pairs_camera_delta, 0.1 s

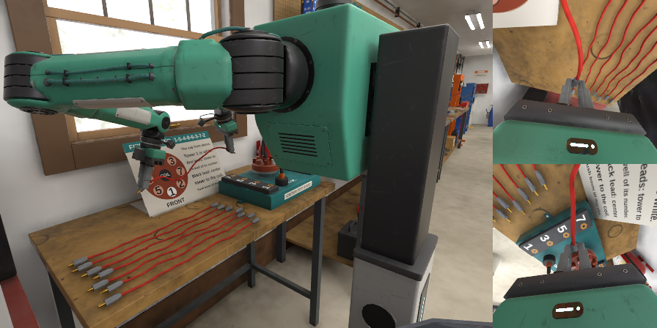R -67 -67 1122, 17 85 49, -54 -34 77, 14. L -334 65 875, -21 98 4, 79 19 -58, 14. Base. Camera 446, -3 -97 -26

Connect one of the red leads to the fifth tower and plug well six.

R: position x=+29 y=-42 z=+12 rotation rx=-4.8 ry=+1.8 rz=+10.7 grip=-14 | L: position x=+40 y=-32 z=+38 rotation rx=+8.3 ry=+0.1 rz=-6.1 grip=-14 | base forward=+0 left=+0 turn_left=+0.0
